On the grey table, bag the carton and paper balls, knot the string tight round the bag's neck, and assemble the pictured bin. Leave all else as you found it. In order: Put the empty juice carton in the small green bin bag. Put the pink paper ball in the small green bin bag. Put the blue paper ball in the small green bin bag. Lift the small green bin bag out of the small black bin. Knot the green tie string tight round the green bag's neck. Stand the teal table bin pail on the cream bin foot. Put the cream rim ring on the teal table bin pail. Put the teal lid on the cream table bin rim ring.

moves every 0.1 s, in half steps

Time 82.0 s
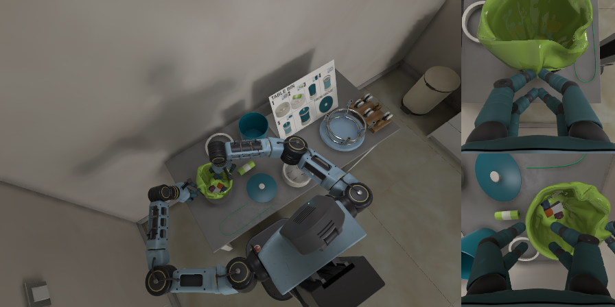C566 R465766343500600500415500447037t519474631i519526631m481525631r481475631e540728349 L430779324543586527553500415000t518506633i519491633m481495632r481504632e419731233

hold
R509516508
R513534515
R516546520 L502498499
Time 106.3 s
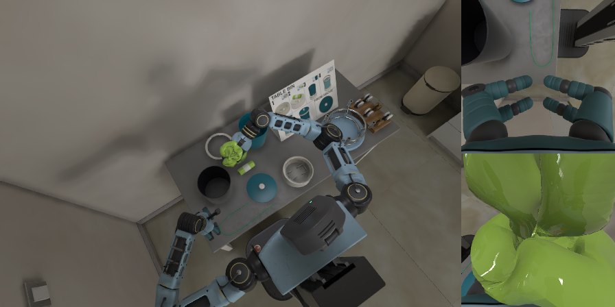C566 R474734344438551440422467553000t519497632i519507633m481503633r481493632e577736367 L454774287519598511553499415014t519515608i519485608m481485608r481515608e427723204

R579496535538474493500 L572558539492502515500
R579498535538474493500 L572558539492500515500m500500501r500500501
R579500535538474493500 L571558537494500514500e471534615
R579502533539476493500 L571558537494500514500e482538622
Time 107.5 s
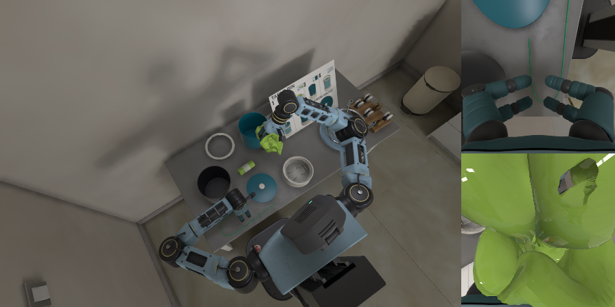C566 R514737363466589470409461486000t519497632i519507633m481503633r481493632e598725368 L482803307501600500552499415016t519516609i519484609m481484609r481516609e424742256

R574512532539476493500 L527542534501500502500
R574512530539476493500 L519542530
R574510530539476493500 L510540526e516512527
R573510528538476493500 L498538521
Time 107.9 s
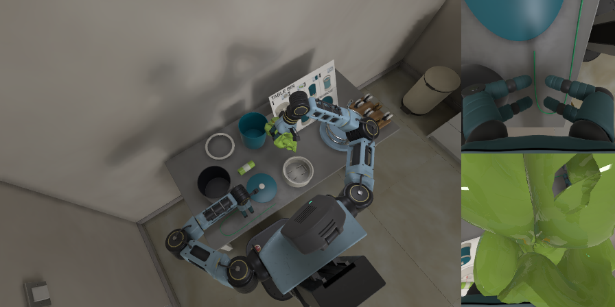C566 R526739369472595486411468467000t519497632i519507633m481503633r481493632e607724366 L485810312501600500553499415016t519516609i519484609m481484609r481516609e427747263

R573510528538476493500 L494530516
R574512530538476493500
R574512530539476493500
R576512530539476493500
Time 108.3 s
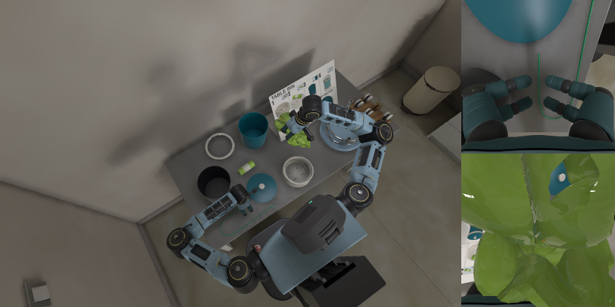C566 R540742376476597507417483447000t519497632i519507633m481503633r481493632e619724361 L484814315501600500552500415016t519516609i519484609m481484609r481516609e428747264

R575510528539476493500
R575512528538476493500
R559508524531480493500
R535504513
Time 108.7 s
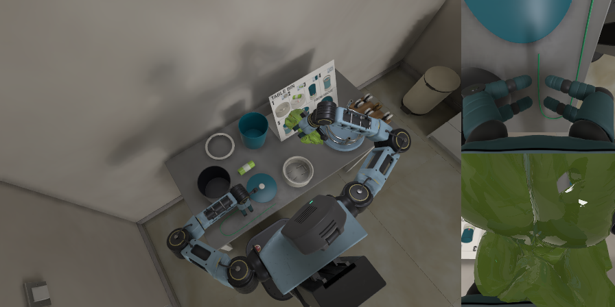C566 R552744382477594524425498434000t519497632i519507633m481503633r481493632e632724353 L484814315501600500552500415016t519516609i519484609m481484609r481516609e428747263

hold
R502500499
hold
hold
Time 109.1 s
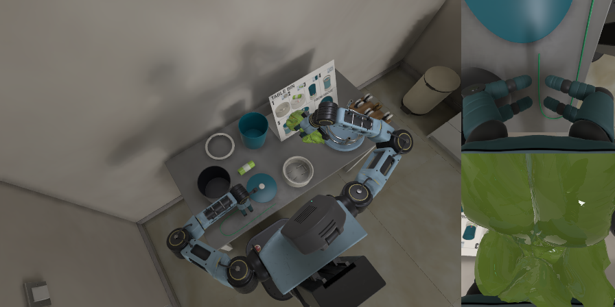C566 R553744382478594525425500433000t519497632i519507633m481503633r481493632e633723352 L484814315501600500552500415016t519516609i519484609m481484609r481516609e428747263

hold
R499498496
R496498495 L497500497
hold
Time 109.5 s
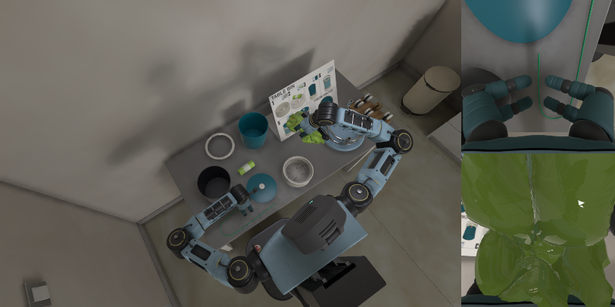C566 R553744382478594525425500433000t519497632i519507633m481503633r481493632e633723352 L484814315501600500552500415016t519516609i519484609m481484609r481516609e428747263

hold
hold
hold
hold
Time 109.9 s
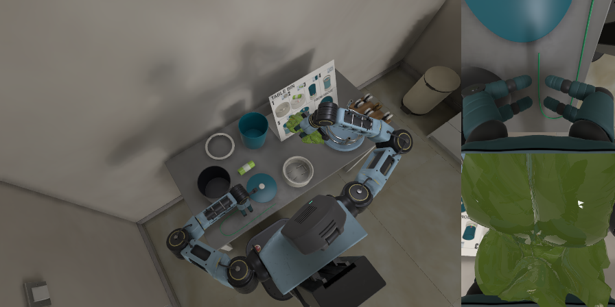C566 R553744382478594525425500433000t519497632i519507633m481503633r481493632e633723352 L484814314501600500552500415016t519516609i519484609m481484609r481516609e428747263

hold
hold
hold
hold
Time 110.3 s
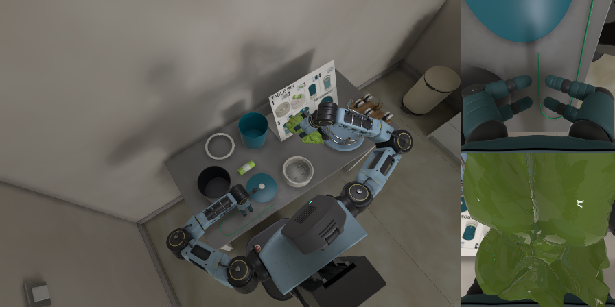C566 R553744382478594525425500433000t519497632i519507633m481503633r481493632e633723352 L484814314501600500552500415016t519516609i519484609m481484609r481516609e428747263

hold
hold
hold
hold
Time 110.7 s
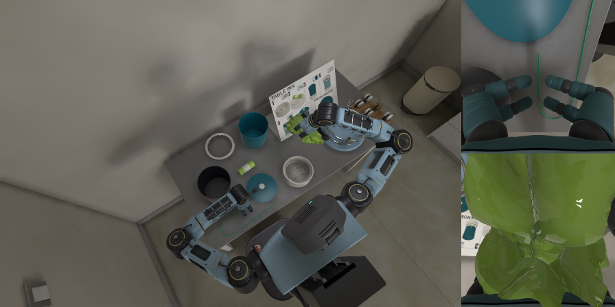C566 R553744382478594525425500433000t519497632i519507633m481503633r481493632e633723352 L484814314501600500552500415016t519516609i519484609m481484609r481516609e428747263

hold
hold
hold
hold
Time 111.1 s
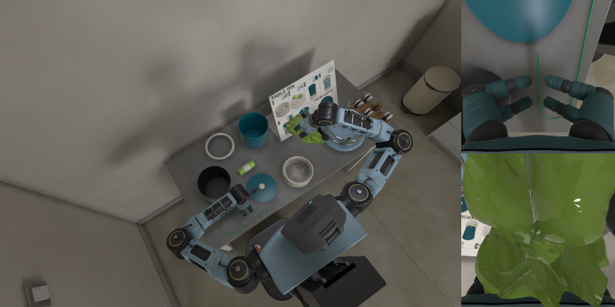C566 R553744382478594525425500433000t519497632i519507633m481503633r481493632e633723352 L484814314501600500552500415016t519516609i519484609m481484609r481516609e428747263

hold
hold
L501522498
L502544499498500501500
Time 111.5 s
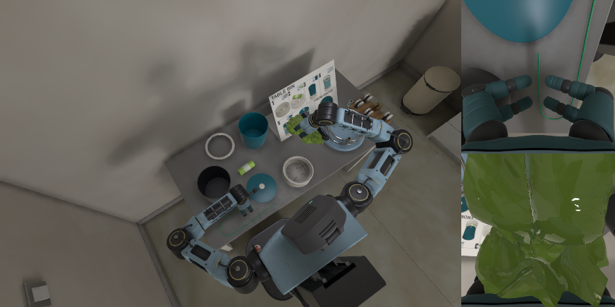C566 R553744382478594525425500433000t519497632i519507633m481503633r481493632e633723352 L484815314501600500552500415016t519516609i519484609m481484609r481516609e428748263

L504558499
L502558499
L501554498501500502500
L499546498
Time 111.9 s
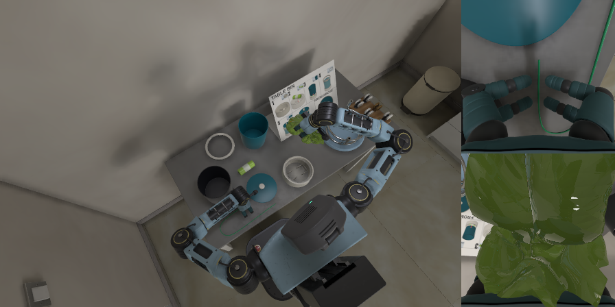C566 R553744382478594525425500433000t519497632i519507633m481503633r481493632e633723352 L484825315500600499553499415016t519516609i519484609m481484609r481516609e430752264

L501530498
hold
hold
hold
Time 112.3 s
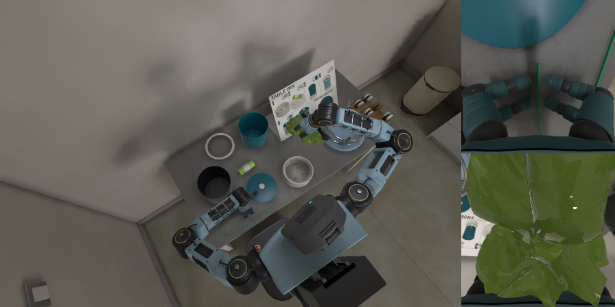C566 R553744382478594525425500433000t519497632i519507633m481503633r481493632e633723352 L485829315500600499552500415016t519516609i519484609m481484609r481516609e431754264

hold
L499502498
L499506498
L499510498
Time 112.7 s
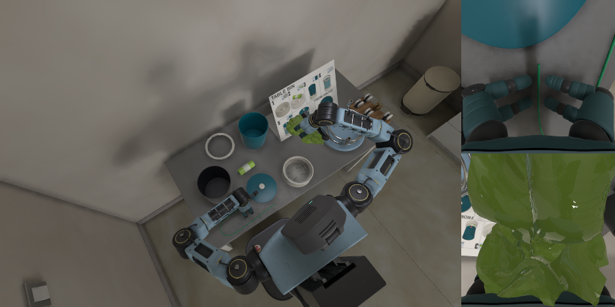C566 R553744382478594525425500433000t519497632i519507633m481503633r481493632e633723352 L485829315500600499552500415016t519516609i519484609m481484609r481516609e431754264

L499512498
L498514499
L499500498
Li500499501
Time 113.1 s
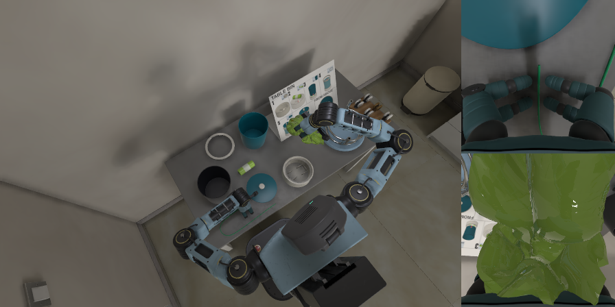C566 R553744382478594525425500433000t519497632i519507633m481503633r481493632e633723352 L485830315500600499552500415015t519516608i519485609m481484609r481516609e432755264

Lt500500501m500499501
hold
hold
hold
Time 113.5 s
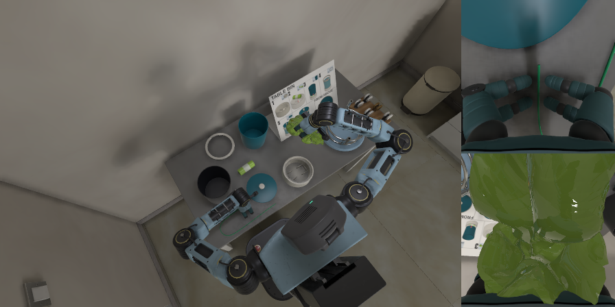C566 R553744382478594525425500433000t519497632i519507633m481503633r481493632e633723352 L485830315500600499552500415015t519516609i519484609m481484609r481516609e432755264

hold
Lt500499500i500500501m500501500r500499500
Lt500495500i500505500m500505500r500495500
hold
Lt500495500i500505500m500505500r500495500
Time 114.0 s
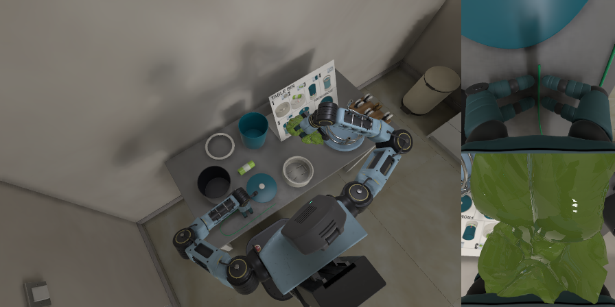C566 R553744382478594525425500433000t519497632i519507633m481503633r481493632e633723352 L485830315500600499553500415007t519512609i519488609m481488609r481512609e432755264

L499502498t500495500i500505500m500505500r500495500
Lt500495500i500505500m500505500r500495500
Lt500495500i500505500m500505500r500495500
Lt500498500i500503500m500503500r500498500
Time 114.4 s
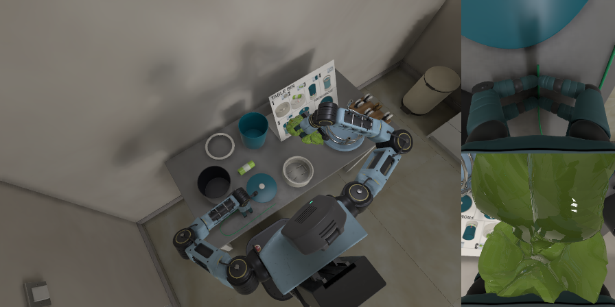C566 R553744382478594525425500433000t519497632i519507633m481503633r481493632e633723352 L485830315500600499552500415000t519506609i519493609m481493609r481507609e432755264

Lt500496497i500507495m500507495r500493495
Lt500491492i500514488m500514488r500486488
Lt500488490i500517484m500517484r500483484
Lt500489491
L499500498
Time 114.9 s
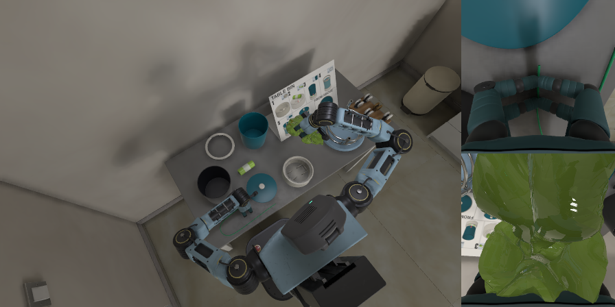C566 R553744382478594525425500433000t519497632i519507633m481503633r481493632e633723352 L484831315500600499553500415000t519505608i519495608m481495608r481505608e432755264

L499502498
hold
hold
hold
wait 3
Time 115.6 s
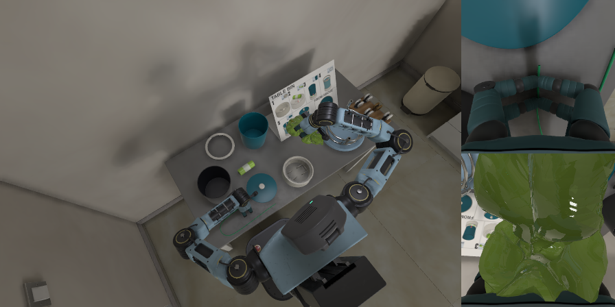C566 R553744382478594525425500433000t519497632i519507633m481503633r481493632e633723352 L484831315500600499553500415000t519505608i519495608m481495608r481505608e432755264

L499474498
L499446498
L499426496500506500500
L500422492500512500500
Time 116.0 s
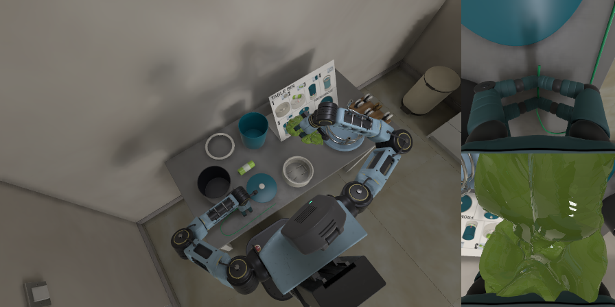C566 R553744382478594525425500433000t519497632i519507633m481503633r481493632e633723352 L484823315500600500552500415000t519505608i519495608m481495608r481505608e430752264

L496426487500524500500
L495432483500536500500
L492436481500544500500
L492438479500546500500
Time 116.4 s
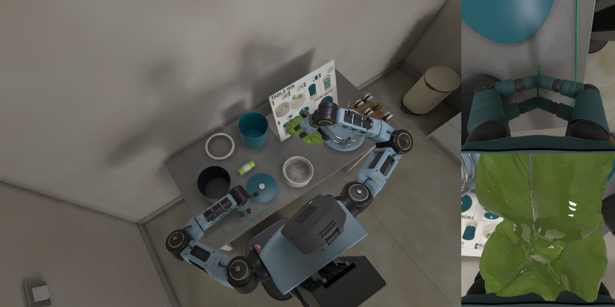C566 R553744382478594525425500433000t519497632i519507633m481503633r481493632e633723352 L484812313500600500538500408000t519505608i519495608m481495608r481505608e427746262

L493438477498546501500e483460491
L493438477498546501500
L493438477498546501500
L492438479499546498500
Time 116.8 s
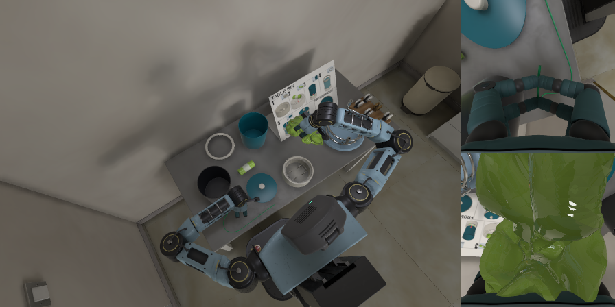C566 R553744382478594525425500433000t519497632i519507633m481503633r481493632e633723352 L482800309500600500507500400000t519505608i519495608m481495608r481505608e424740260

L492438479499546498500
L492438479500546500500
L494436479498546501500
L494434481498546501500
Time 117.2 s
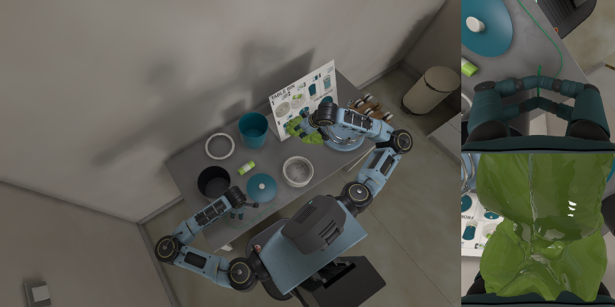C566 R553744382478594525425500433000t519497632i519507633m481503633r481493632e633723352 L481789305500600501479501402000t519505608i519495608m481495608r481505608e422734257

L495430485498546501500
L497426488499544498500
L498418494502534493500
L499412498504522484500
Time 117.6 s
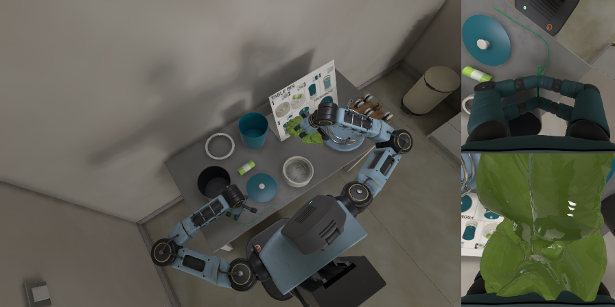C566 R553744382478594525425500433000t519497632i519507633m481503633r481493632e633723352 L481778304501600500457501410000t519505608i519495608m481495608r481505608e421729255

L501406502505504474500e490466467
L502400508506492465500
L506392513507484458500
L507388517506482457500
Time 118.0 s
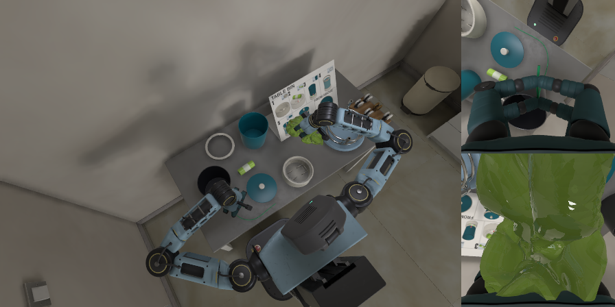C566 R553744382478594525425500433000t519497632i519507633m481503633r481493632e633724352 L481759305519598505456513411000t519505608i519495608m481495608r481505608e420723249

L508384521506480457500
L509382522506480457500
L509380524508480456500
L509380524508480456500e500482492
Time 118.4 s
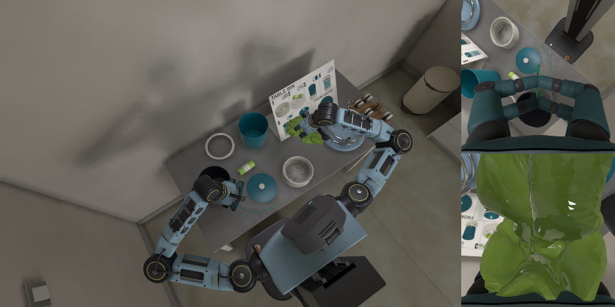C566 R553744382478594525425500433000t519497632i519507633m481503633r481493632e633724352 L483738309543590512471526408000t519505608i519495608m481495608r481505608e419721246

L509380524508480456500
L509380524505480455500
L509380524505480455500
L509382524506480457500
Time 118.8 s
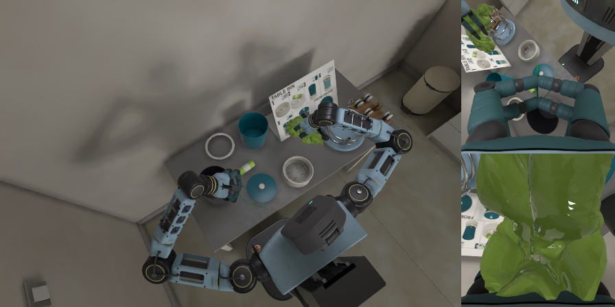C566 R553744382478594525425500433000t519497632i519507633m481503633r481493632e633723352 L485717313562575521489535407000t519505608i519495608m481495608r481505608e420718246

L512384526508480456500
L512386526508480456500e502488508
L512386526506478457500e504480507
L512388526504476457500
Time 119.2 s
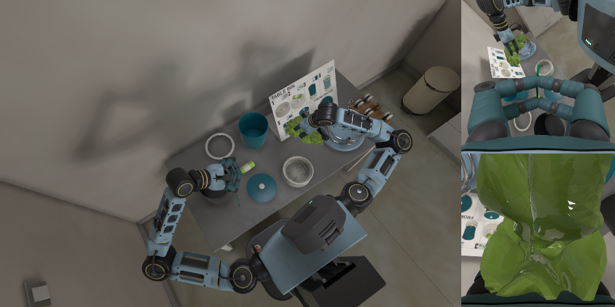C566 R553744382478594525425500433000t519497632i519507633m481503633r481493632e633724352 L488697318576557532509539409000t519505608i519495608m481495608r481505608e420715248

L514390527500472458500
L514390527498470459500
L515392529499468461500
L515394529499468461500
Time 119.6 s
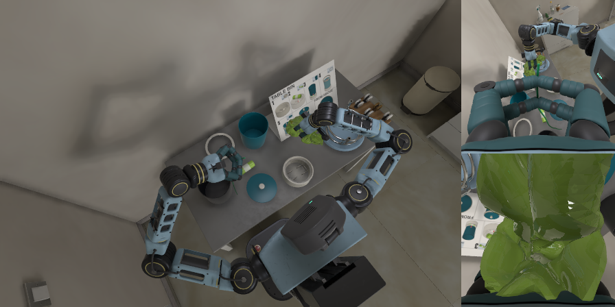C566 R553744382478594525425500433000t519497632i519507633m481503633r481493632e633724352 L490677323580539545533535412000t519505608i519495608m481495608r481505608e421710250

L515396529499468461500
L515398529497470461500e512460507
L515398529497470461500
L517398530499468461500
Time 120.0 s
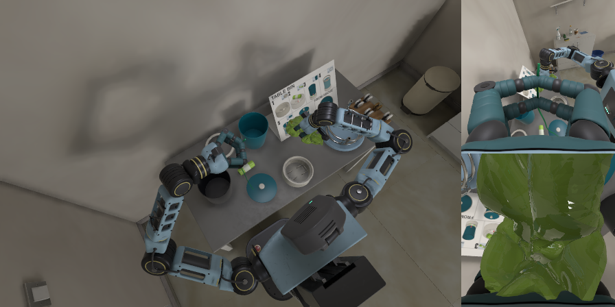C566 R553744382478594525425500433000t519497632i519507633m481503633r481493632e633724352 L493659329578522559554524419000t519505608i519495608m481495608r481505608e424703252

L517396530499468461500
L517396528499468461500
L514400527497468461500
L513404523497470463500
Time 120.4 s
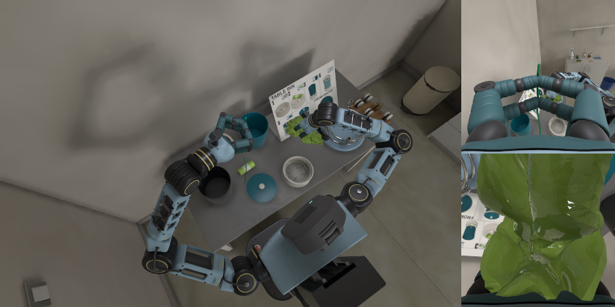C566 R553744382478594525425500433000t519497632i519507633m481503633r481493632e633724352 L495643334570509570570511429000t519505608i519495608m481495608r481505608e428694254

L510414518498478473500e530448502
L505424511e530454510
L502434506e529462514
L501442502501498498500
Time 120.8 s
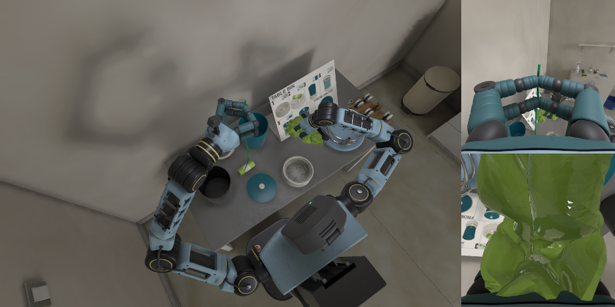C566 R553744382478594525425500433000t519497632i519507633m481503633r481493632e633723352 L497627337563501578578500437000t519505608i519495608m481495608r481505608e433686255

L499462498
hold
L499494496
hold
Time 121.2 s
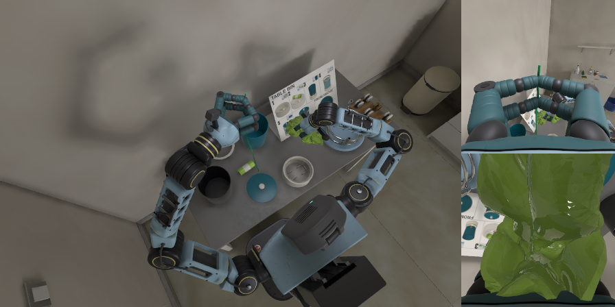C566 R553744382478594525425500433000t519497632i519507633m481503633r481493632e633723352 L497622337562500578578500438000t519505608i519495608m481495608r481505608e436683257

hold
hold
hold
hold
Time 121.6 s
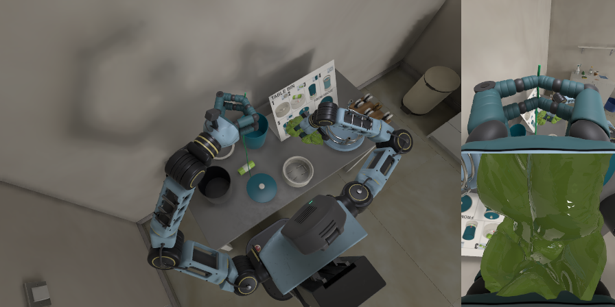C566 R553744382478594525425500433000t519497632i519507633m481503633r481493632e633723352 L497622337562500578578500438000t519505608i519495608m481495608r481505608e436683257

hold
hold
hold
hold
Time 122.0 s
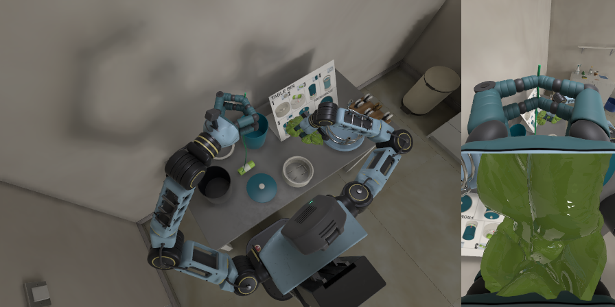C566 R553744382478594525425500433000t519497632i519507633m481503633r481493632e633723352 L497622337562500578578500438000t519505608i519495608m481495608r481505608e436683257

hold
hold
hold
hold
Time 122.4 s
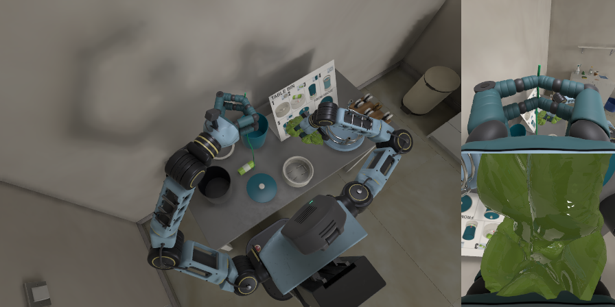C566 R553744382478594525425500433000t519497632i519507633m481503633r481493632e633723352 L497622337562500578578500438000t519505608i519495608m481495608r481505608e436683257

hold
hold
hold
hold
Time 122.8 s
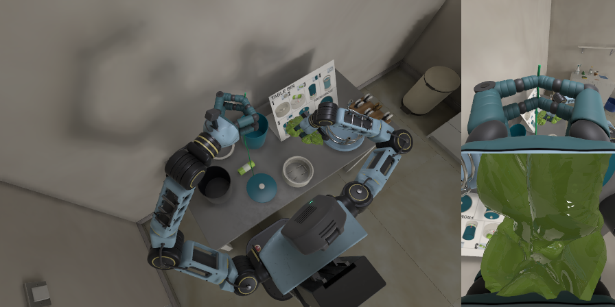C566 R553744382478594525425500433000t519497632i519507633m481503633r481493632e633723352 L497622337562500578578500438000t519505608i519495608m481495608r481505608e436683257

hold
hold
hold
hold
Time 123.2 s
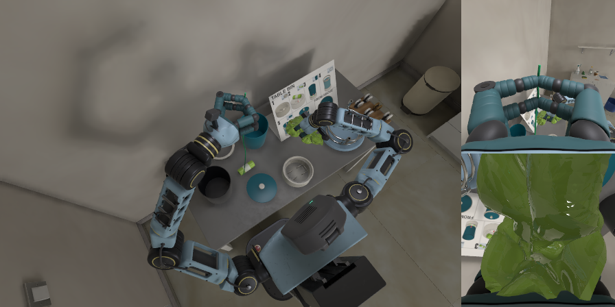C566 R553744382478594525425500433000t519497632i519507633m481503633r481493632e633723352 L497622337562500578578500438000t519505608i519495608m481495608r481505608e436683257

B498502500
B491507500
B482513500
B473519500
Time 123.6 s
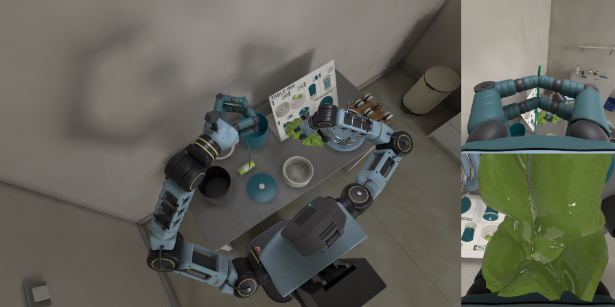C566 R552745378478594524425500433000t519497632i519507633m481503633r481493632e633723347 L496623335562500578578500438000t519505608i519495608m481495608r481505608e435683252

B466525500
B459531499
B454535499
B450537499
